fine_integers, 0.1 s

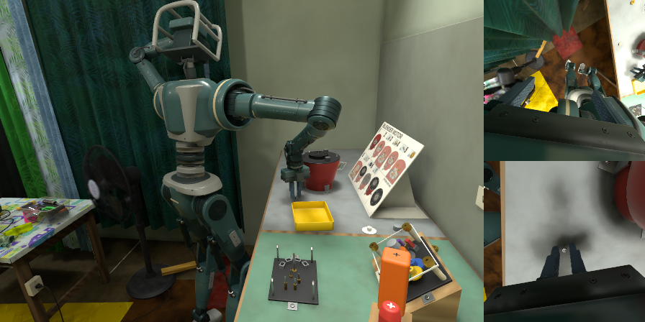R 265 -314 21, 0 0 -100, 90 -43 0, 20. L 247 252 523, 0 0 -100, 0 -100 0, 110. Base. Camera -626 -987 541, 63 71 -30, 73 -68 -8
26539,-31358,2144,26590,16718,63,1983,24679,25175,52307,31415,1,12,11000,0,0,0

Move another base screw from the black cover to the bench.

26557,-31352,2155,26581,16737,63,1983,24678,25174,52301,31415,0,12,11000,-3,3,2
